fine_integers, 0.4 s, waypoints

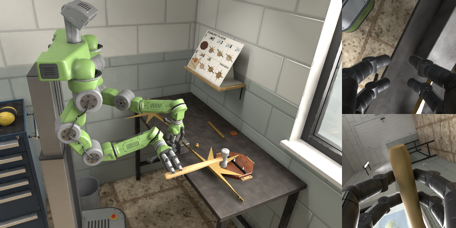R 442 -383 1059, 26 -96 -12, 25 18 -95, 17, tips 16 -9 145, 18 24 146, -18 32 147, -18 -1 143. L 523 12 935, 1 16 -99, 77 63 11, 23, tips 19 20 147, 18 -19 147, -18 -20 147, -18 20 146. Base. Camera 195 -1310 1864, 19 86 -48, 98 -20 5
44230,-38307,105860,265,21091,-18060,1701,1641,-899,14543,1842,2402,14598,-1842,3235,14655,-1842,-124,14257,52339,1193,93541,-13024,-27802,-2321,2314,1858,1971,14680,1842,-1943,14678,-1842,-2004,14657,-1842,2003,14646,0,0,0

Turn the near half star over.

43926,-38225,106214,720,20846,-17773,252,1787,2257,12505,1642,-2297,11799,-2042,-2267,11555,-2042,2974,11858,52073,1247,93673,-13004,-27817,-2307,2357,1851,2054,14692,1842,-1974,14687,-1842,-2037,14666,-1842,1965,14681,1662,-204,-241
